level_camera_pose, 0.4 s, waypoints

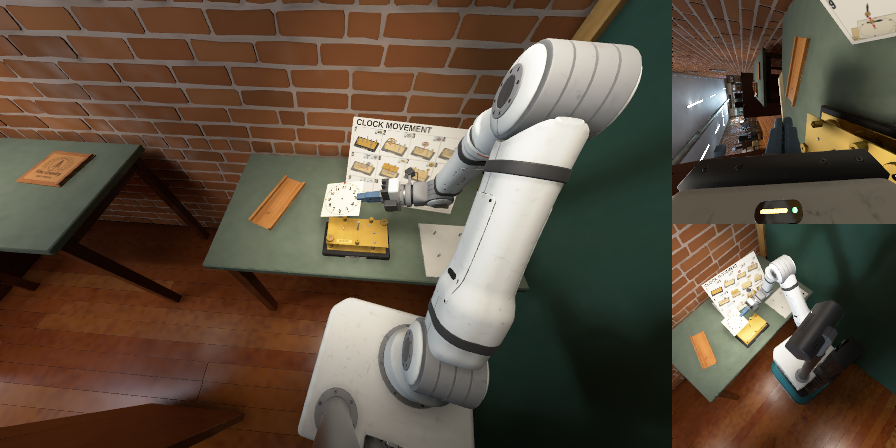R 79 540 460, -92 33 21, 35 93 8, 1. Base. Camera 708, 0 83 55, 100 0 0
R520635365408533521535593508001 B500500500

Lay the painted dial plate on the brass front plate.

R533640350400502509502600501000
